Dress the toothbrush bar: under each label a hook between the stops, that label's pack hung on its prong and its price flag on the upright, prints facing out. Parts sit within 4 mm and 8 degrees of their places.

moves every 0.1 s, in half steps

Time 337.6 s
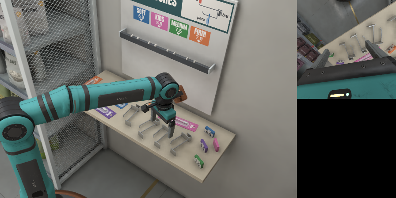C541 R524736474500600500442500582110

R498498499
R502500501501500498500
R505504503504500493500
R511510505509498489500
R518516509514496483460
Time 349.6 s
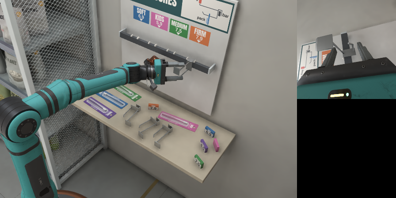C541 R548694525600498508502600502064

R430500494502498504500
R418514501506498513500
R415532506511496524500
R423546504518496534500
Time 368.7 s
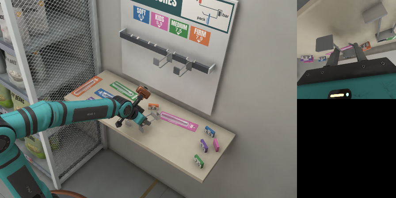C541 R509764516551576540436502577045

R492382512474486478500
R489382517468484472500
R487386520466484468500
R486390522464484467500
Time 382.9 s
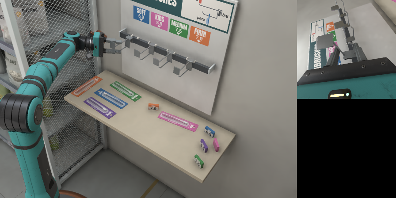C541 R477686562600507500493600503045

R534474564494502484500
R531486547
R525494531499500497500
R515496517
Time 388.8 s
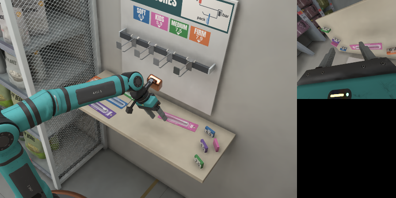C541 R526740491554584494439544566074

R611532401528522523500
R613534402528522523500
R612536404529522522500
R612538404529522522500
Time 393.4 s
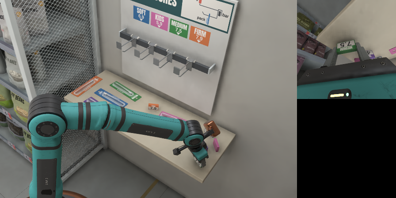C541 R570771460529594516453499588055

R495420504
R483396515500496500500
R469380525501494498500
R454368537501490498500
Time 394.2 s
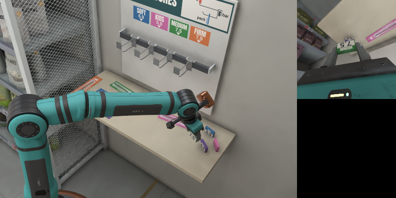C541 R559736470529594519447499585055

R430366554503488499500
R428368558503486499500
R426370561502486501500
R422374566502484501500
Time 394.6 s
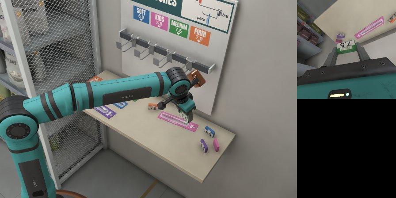C541 R548716478527594522441498581055

R420378569502484501500
R417384574502484501500
R415388578500482500500
R413394584500482500500
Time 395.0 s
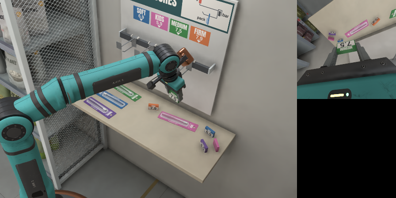C541 R535698489525594524434498575055

R412400588500480500500
R412404593499480502500
R413408598499480502500
R419412604497480501500
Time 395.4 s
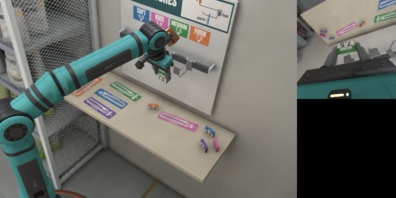C541 R522684503522594526427499568055

R427420610497482501500
R445434612498484499500
R466450612500486500500
R493472597
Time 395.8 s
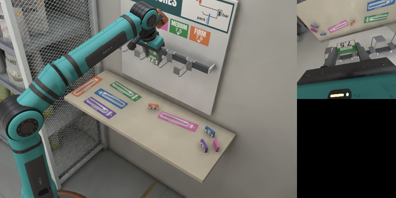C541 R514674520521594526421500561055

R516490580502494501500
R526502555
R524504535
hold
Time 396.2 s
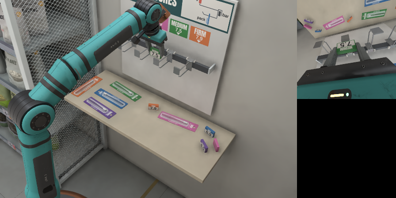C541 R517674530520594527420500560055

R507500507
hold
hold
hold
hold
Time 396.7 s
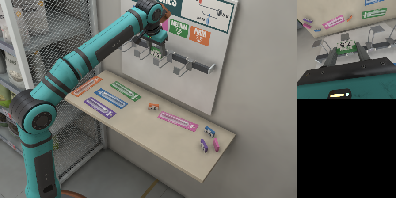C541 R518674530520594527420500560055

hold
hold
R498498496
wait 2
R497504493497500501500
R497512493
R497520493
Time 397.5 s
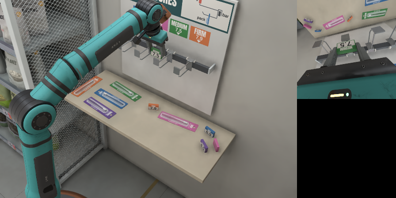C541 R518675530520594526420500560055

R498522496
R498526496
R498530499
R497532498
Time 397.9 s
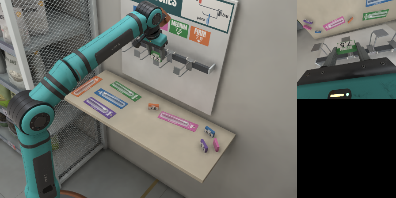C541 R518679530520595526420500560055

R497526498
R498518496
R498508496499500502500
hold
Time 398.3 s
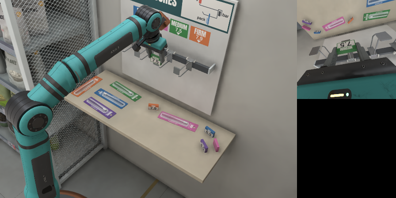C541 R518683530520594526420500560055

hold
R498500496499500502519
hold
hold
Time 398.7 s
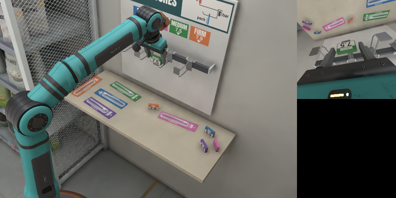C541 R518683529519595526420500560074

hold
hold
hold
hold
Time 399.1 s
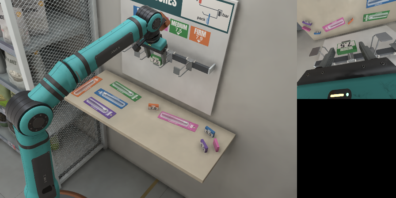C541 R518683529519595526420500560074

hold
hold
hold
hold
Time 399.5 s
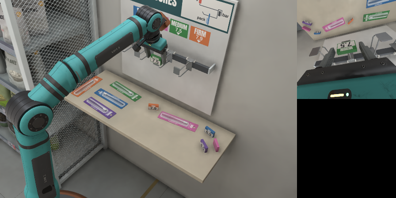C541 R518683529519595526420500560074

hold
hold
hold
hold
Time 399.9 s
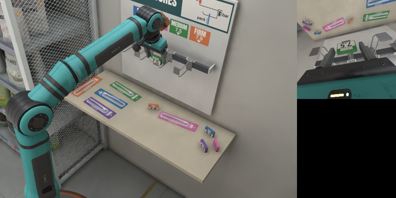C541 R518683530519595526420500560074

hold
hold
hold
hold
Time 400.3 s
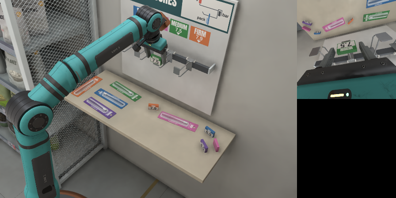C541 R518683530519595526420500560074

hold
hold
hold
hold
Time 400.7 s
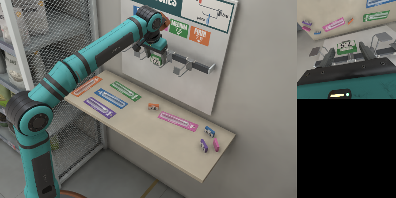C541 R518683530519595526420500560074

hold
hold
R498494499
R498482499501500498500
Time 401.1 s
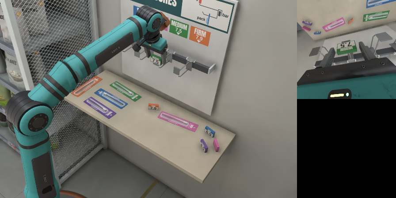C541 R518683530519595526420500560074

R497468498
R498448492502498497500
R503434481501496498460
R519434453501486498460
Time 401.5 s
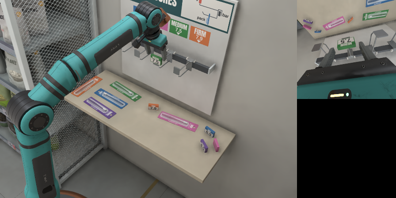C541 R518677529520594527419500559066

R541446424500474500464
R563472402500462500500
R579496392500456500500
R590522394502454501500
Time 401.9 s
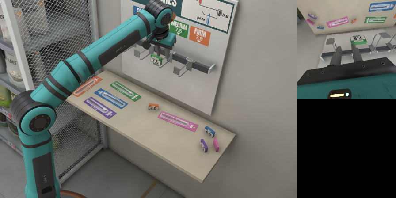C541 R526672517515594530411500545030

R594542402501452503500
R598562414501452503500
R599576427501452503500
R599586438502454501500
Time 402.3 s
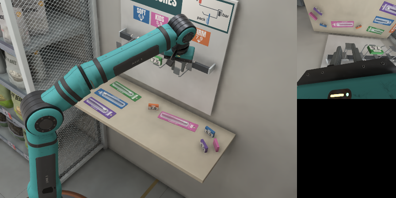C541 R541679503506594533402498521030

R599592448502454501500
R597598459502456501500
R596604468503456502500
R595608477504458501500
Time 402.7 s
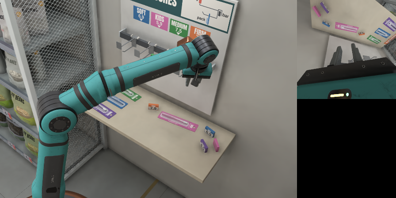C541 R554692497498594535400498500030

R592612482504458501500
R587616488503458499500
R584620493503458499500
R578622502504458498500
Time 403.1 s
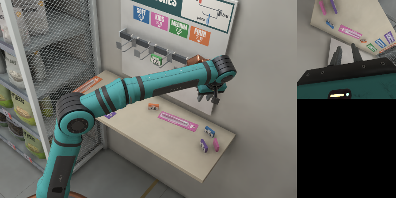C541 R570712495488593535403497475030

R573624505504458498500
R568626514502458497500
R565628522501460498500
R559630530499462497500
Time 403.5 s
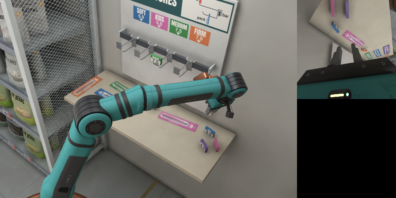C541 R582732496482592534411499454030

R555628537499464497500
R545618537499468497500
R536608536501474498500
R523592530501482498500
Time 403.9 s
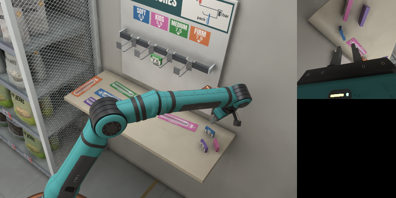C541 R590751502477593530421500439030

R511578524
R499556516
R493540510498498499500
R494522506
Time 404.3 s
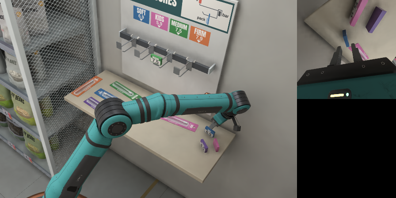C541 R591762505476593529424500435030

hold
R497502501500500500500
hold
hold
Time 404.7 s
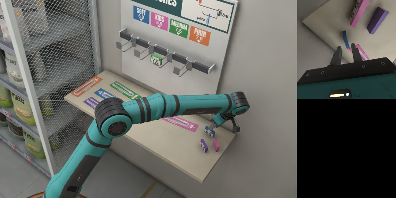C541 R591763505476593529424500435030

hold
hold
R496496502
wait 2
R494510506
R490524508500498500500
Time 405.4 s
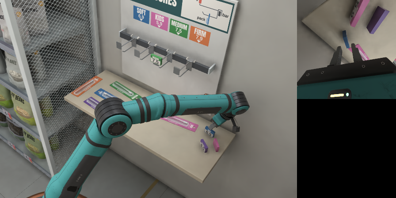C541 R591763505476593529424500435030

R488540511
R488546511
R489542509
R490534508
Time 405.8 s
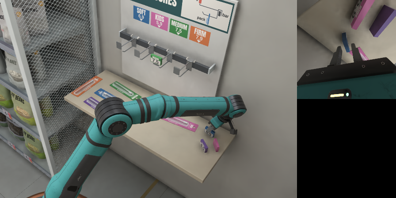C541 R589770507475593528424500435030

R492520504
hold
hold
R497498501500500500479
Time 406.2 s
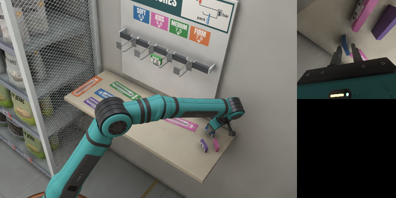C541 R589773507475593529424500435030

hold
hold
hold
hold
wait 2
